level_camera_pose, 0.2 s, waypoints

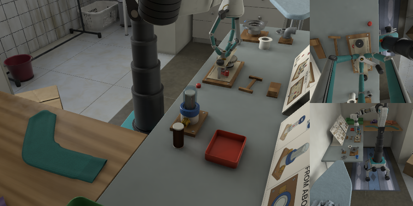R 235 456 988, -4 100 7, -43 -8 90, 16, tips 0 -13 198, 13 8 199, -13 8 199. Base. Camera 1377, -3 56 83, 100 5 0
R559614497496600507457492590016t500500500i500500500m500500500 B500500500

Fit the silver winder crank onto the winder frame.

R559615497495600507452492587001t500512496i480488492m519489492
